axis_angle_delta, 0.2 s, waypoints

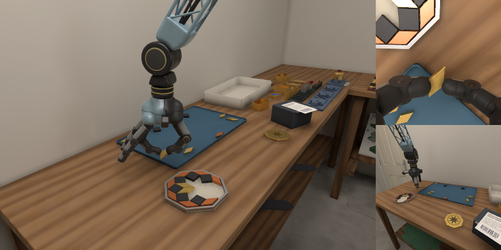R 789 98 60, 5 1 -100, 92 39 5, 13, tips 0 -22 158, 30 114 166, 0 15 160, -30 114 166. Camera 515 715 445, 28 -87 -41, -96 -30 -2

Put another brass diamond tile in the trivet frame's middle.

position: -5.4 4.7 0.0; rotation: -0.04 0.99 0.11 0.5; gripper: 0.0; thumb: 0.0 0.2 -0.1; index: 0.0 0.0 0.0; middle: 0.0 -0.4 -0.1; ring: 0.0 0.0 0.0
